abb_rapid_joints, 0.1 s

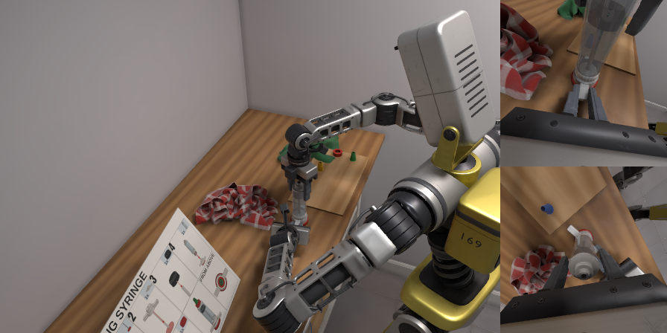R joints 88 -4 -91 71 -92 89 167, 441 88 131, 0 0 -100, -100 4 0, 56. L joints 29 62 -64 113 -102 18 -27, 416 128 25, 45 -72 -53, -85 -53 0, 17. Torso joints 463. Base. Camera -255 816 1036, 62 -48 -62, -66 -75 -8
T_ROB_R: MoveAbsJ [88.2,-3.6,-90.9,71.0,-91.5,88.8,167.1], vmax, fine, tool0;
T_ROB_R: g_MoveTo 56.1;
T_ROB_L: MoveAbsJ [29.3,62.2,-63.9,113.3,-101.9,17.5,-27.4], vmax, fine, tool0;
T_ROB_L: g_MoveTo 17.0;
Set_torso [463.5];
Set_base [0.0,0.0,0.0];

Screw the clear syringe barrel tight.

T_ROB_R: MoveAbsJ [88.2,-3.6,-91.0,71.0,-91.5,88.8,164.1], vmax, fine, tool0;
T_ROB_L: MoveAbsJ [29.4,62.2,-63.8,113.3,-101.9,17.7,-27.2], vmax, fine, tool0;
T_ROB_L: g_MoveTo 0.0;
